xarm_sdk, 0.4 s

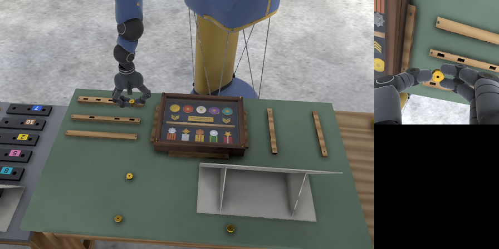R 310 -862 93, -1 -1 -100, -49 -87 1, 13, tips 0 -19 158, 15 16 160, -15 17 160. Base. Camera 1185 -1227 1094, -51 38 -78, 59 81 1
arm.set_servo_cartesian([310.2, -861.6, 92.8, 179.5, 0.0, -29.4])
arm.set_gripper_position(72)
arm.move_thumb(0.0, -19.1, 158.0)
arm.move_index(15.2, 15.7, 159.6)
arm.move_middle(-15.2, 16.8, 159.7)
base.move(0.0, 0.0, 0.0)

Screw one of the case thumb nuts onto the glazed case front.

arm.set_servo_cartesian([302.1, -761.4, 92.7, 180.1, 0.3, -17.5])
arm.set_gripper_position(0)
arm.move_thumb(0.0, -14.4, 156.0)
arm.move_index(15.2, 11.8, 157.7)
arm.move_middle(-15.2, 11.1, 156.9)
